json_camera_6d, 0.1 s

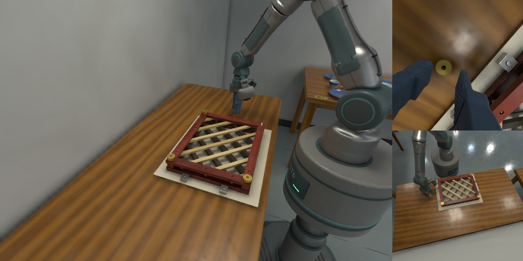R 204 -100 1082, -1 88 47, -1 47 -88, 38. Base. Camera 576, 2 -83 -56
{"arm": {"position": [0.204, -0.100, 1.082], "rotation": [1.000, 0.016, -0.005, -0.012, 0.472, -0.881], "gripper": 0.038}, "base": [0.000, 0.000, 0.000]}

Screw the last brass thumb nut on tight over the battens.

{"arm": {"position": [0.207, -0.095, 1.090], "rotation": [0.999, -0.012, 0.036, 0.038, 0.480, -0.877], "gripper": 0.038}, "base": [0.000, 0.000, 0.000]}
